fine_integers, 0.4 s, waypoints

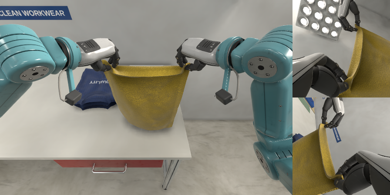R 491 -121 1208, 57 0 -82, 58 71 40, 1, tips 16 41 122, 21 57 124, 5 57 123. L 489 111 1208, 57 0 -82, -58 71 -40, 2, tips 15 -39 123, 22 -56 125, 4 -57 125. Base. Head 0 46. Camera 124 0 1446, 70 0 -72, 0 -100 0
49119,-12052,120814,9839,23732,3091,83,1569,4126,12217,2094,5699,12390,478,5719,12350,48869,11110,120843,-9817,23720,-3073,232,1498,-3943,12282,2174,-5626,12508,369,-5724,12482,0,0,0,13,7998

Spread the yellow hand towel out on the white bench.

49955,-12124,124189,9675,23347,3267,0,1635,4983,11884,2046,4975,12127,393,5649,12356,49589,11189,124179,-9673,23364,-3232,0,1691,-5099,11871,2068,-4646,12111,413,-5388,12342,7,21,0,13,8001
